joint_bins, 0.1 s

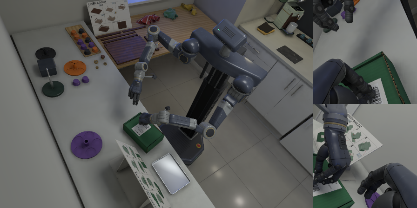R joints 80 89 -105 106 118 -15 -37, 515 -231 186, 36 27 -89, 72 54 45, 23, tips 15 28 124, 24 66 125, 7 66 125, -10 40 66, -21 39 60. L joints 0 58 -50 62 63 -73 -37, 534 -101 98, 0 0 -100, -18 98 0, 0, tips 14 -45 122, 25 -51 126, 4 -52 126, -10 -41 60, -22 -40 55. Torso joints 634. Base. Camera 1165 355 1334, -51 -34 -79, -70 69 16

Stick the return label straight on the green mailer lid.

128 127 129 127 129 127 127 60 128 128 128 128 128 128 128 128 128 128 128 128 128 128 128 129 124 126 133 125 129 130 0 128 128 128 128 128 128 129 129 128 128 128 128 128 128 128 128 128 128 128
